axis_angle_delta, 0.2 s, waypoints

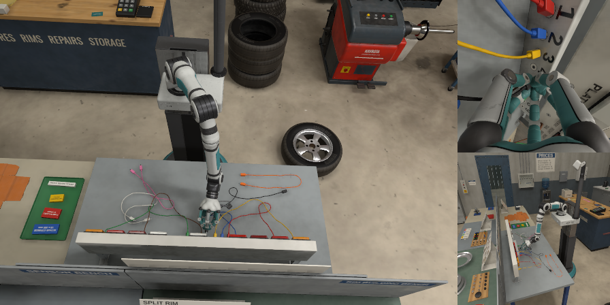R 686 176 923, 84 -10 -53, 35 -63 69, 5, tips 0 -17 146, 6 -7 141, 6 4 140, -3 8 142, -14 3 143. Base. Camera 1194 247 2393, -55 1 -84, -4 100 4

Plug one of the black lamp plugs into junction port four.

position: 0.0 0.1 0.2; gripper: 0.0; thumb: 0.1 1.9 -1.2; index: -1.3 0.9 -1.0; middle: -1.0 -0.9 -0.9; ring: 0.8 -1.4 -1.1; little: 2.2 -0.8 -1.3
base: 0.0 0.0 0.0
